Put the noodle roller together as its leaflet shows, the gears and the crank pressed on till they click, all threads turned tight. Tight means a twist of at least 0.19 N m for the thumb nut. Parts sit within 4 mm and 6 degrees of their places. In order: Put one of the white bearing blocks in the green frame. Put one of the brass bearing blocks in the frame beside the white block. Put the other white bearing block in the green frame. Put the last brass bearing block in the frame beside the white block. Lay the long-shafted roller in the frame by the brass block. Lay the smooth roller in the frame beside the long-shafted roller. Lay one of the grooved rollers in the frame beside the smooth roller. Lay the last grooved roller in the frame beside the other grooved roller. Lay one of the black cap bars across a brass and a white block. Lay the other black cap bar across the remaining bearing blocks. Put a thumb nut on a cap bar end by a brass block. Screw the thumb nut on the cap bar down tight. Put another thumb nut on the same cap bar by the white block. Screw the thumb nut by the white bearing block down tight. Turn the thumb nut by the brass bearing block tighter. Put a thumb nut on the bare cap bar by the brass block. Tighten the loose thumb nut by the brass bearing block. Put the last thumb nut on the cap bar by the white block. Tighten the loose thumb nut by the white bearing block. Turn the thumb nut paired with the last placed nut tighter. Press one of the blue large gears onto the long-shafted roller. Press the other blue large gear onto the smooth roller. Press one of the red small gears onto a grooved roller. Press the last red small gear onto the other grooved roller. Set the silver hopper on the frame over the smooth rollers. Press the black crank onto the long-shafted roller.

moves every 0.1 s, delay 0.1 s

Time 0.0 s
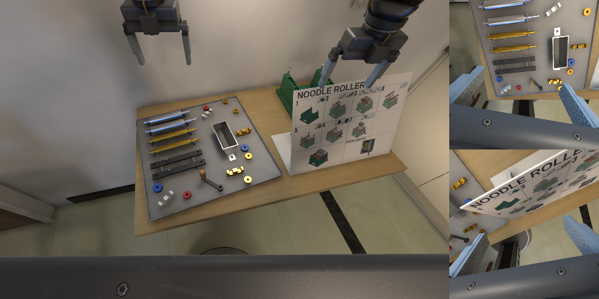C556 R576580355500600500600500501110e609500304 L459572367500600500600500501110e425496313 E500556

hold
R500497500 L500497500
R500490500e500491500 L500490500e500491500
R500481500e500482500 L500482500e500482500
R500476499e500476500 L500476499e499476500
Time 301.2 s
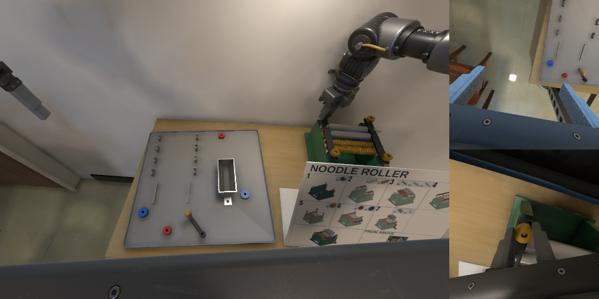C556 R592633377500600501591500541024e612544323 L393572319500600500599500489110e362497265 E497556

R501499498500513500500
R501499498500513500500
R501499498500514500500e499497500
R501499498499522500500
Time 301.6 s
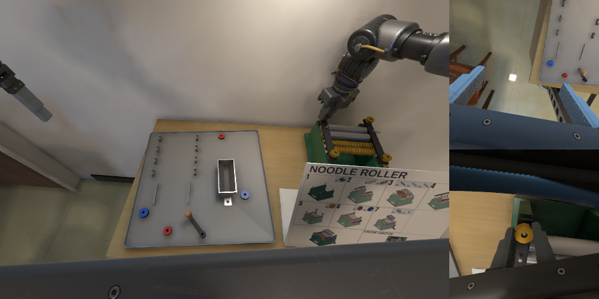C556 R592634377500600501597500524024e612546323 L393573319500600500599500489110e362497265 E497556

R501499498499529500500e498499501
R500499498500527500500
R500499498500519500500
R500499498500514500500
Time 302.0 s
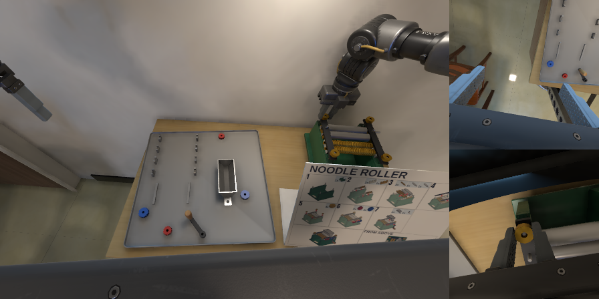C556 R592634377500600500600500492024e612545323 L393573319500600500599500489110e362497265 E497556

R500499498499513500500
R500499498499513500500e500495500
R500499499500498500500e500499500
hold
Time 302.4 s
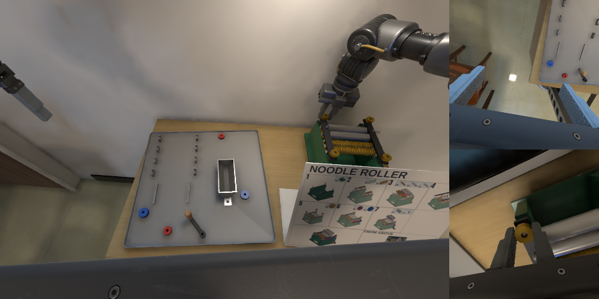C556 R592634377500600500597500474024e612545323 L393573319500600500599500489110e362497265 E497556

hold
hold
hold
R500499499500502500500
R500499499500505500500
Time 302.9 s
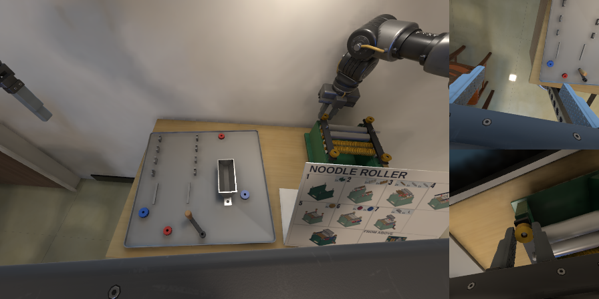C556 R592634377500600500598500479024e612546323 L393573319500600500599500489110e362497265 E497556

R500499499500508500500e500497500
R500499499500508500500
hold
hold
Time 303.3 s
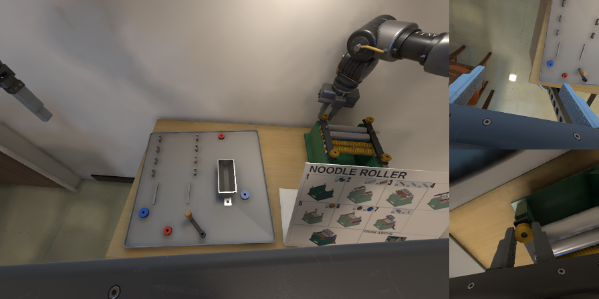C556 R592635377500600501596500472024e612546323 L393573319500600500599500489110e362497265 E497556

hold
R500499499500501500513
hold
hold
hold
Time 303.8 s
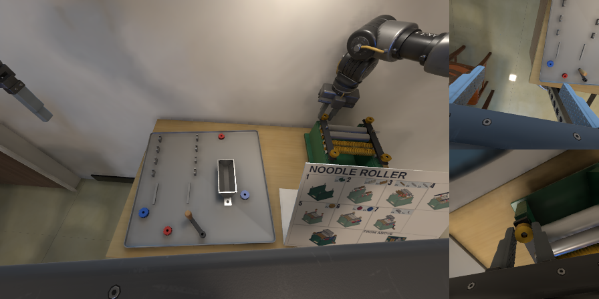C556 R592635377500600500596500471026e612546323 L393573319500600500599500489110e362497265 E497556

hold
hold
hold
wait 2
R499490499
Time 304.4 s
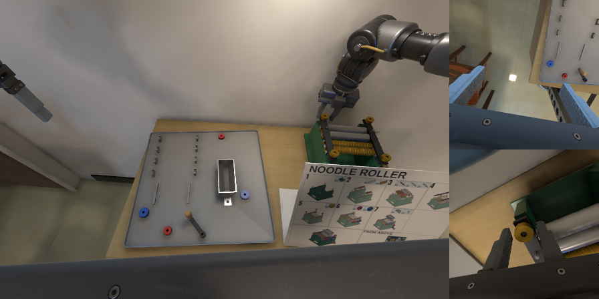C556 R592634377500600500596500470037e612546323 L393573319500600500599500489110e362497265 E497556

R498482498500500500503e501486498
R496480493500498500500e505483495
R493487486500496500507e508486493
R489493479500494500500e512491491
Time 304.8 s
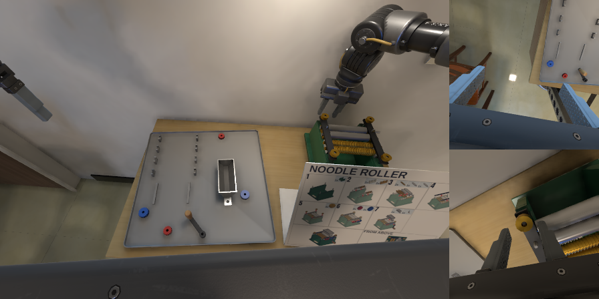C556 R591628375500600501596500472044e613541322 L393573319500600500599500489110e362497265 E497556

R486497474500493500506e514496490
R483500467500491500500e515497489
R479500461500490500500e515494488
R481500465499491500500e509493492
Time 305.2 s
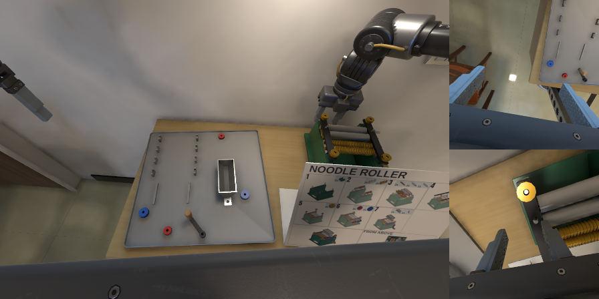C556 R585627364500600501598500483050e618539318 L393573319500600500599500489110e362497265 E497556

R486499474499493500500
R493500486
hold
hold
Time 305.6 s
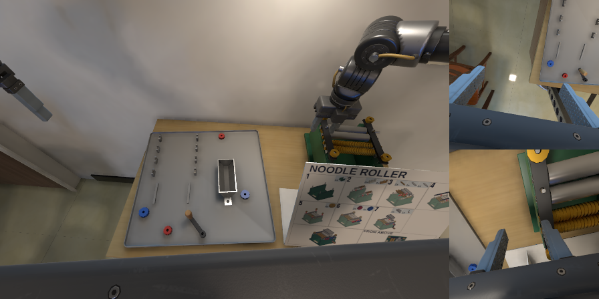C556 R581627355501600501600500491050e622537316 L393573319500600500599500489110e362497266 E497556

hold
hold
B500500502
B500500507
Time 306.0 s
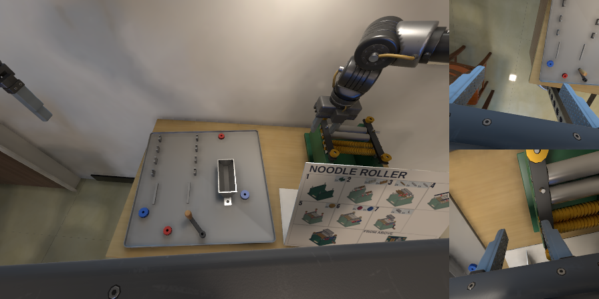C556 R581627355500600500600500490050e621537316 L393573319500600500599500489110e362497265 E497556

B500500516
B500500525
R498499500500499500500 B500500533
L498500499 B500500541
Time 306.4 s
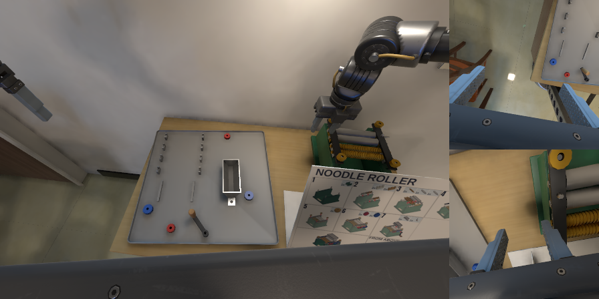C556 R581627355500600500600500491050e622537314 L393572319500600500599500489110e362497267 E497556

R498499500 B500500548
R499500500 L499500499 B500500555
R499500500 B500500560
L499500499 B500500566
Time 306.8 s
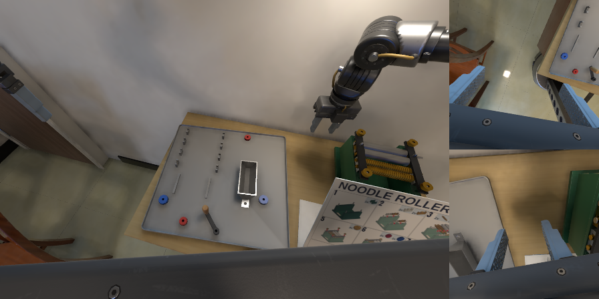C556 R580627355500600500600500491050e623537313 L393573318500600500599500489110e363497268 E497556

B500500572
B500500575
B500500580
L500500499 B500500582
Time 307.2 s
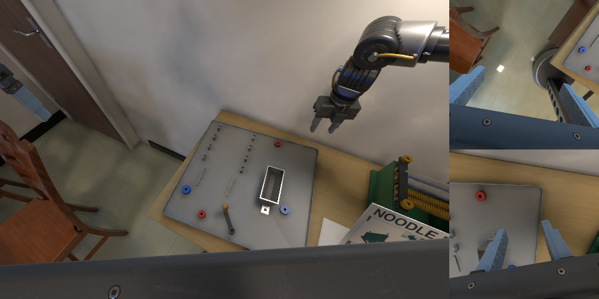C556 R580627355500600500600500491050e624537312 L393573318500600500599500489110e363497269 E497556

R499500500 B500500583
B500500585
B500500584
B500500583
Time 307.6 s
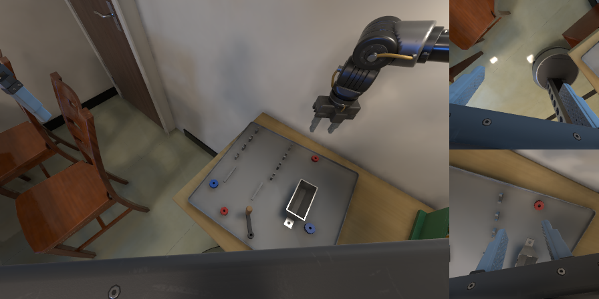C556 R580627355500600500600500491050e624537312 L393573318500600500599500489110e363498269 E497556

B500500581
B500500579
B500500576
B500500572
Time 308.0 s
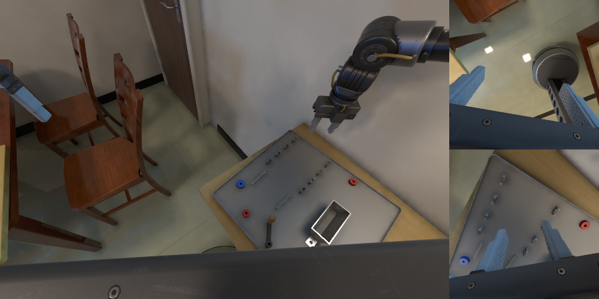C556 R580627355500600500600500491050e624537312 L393573318500600500599500489110e363498269 E497556

B500500566
B500500561
R501499499 B500500555
B500500548
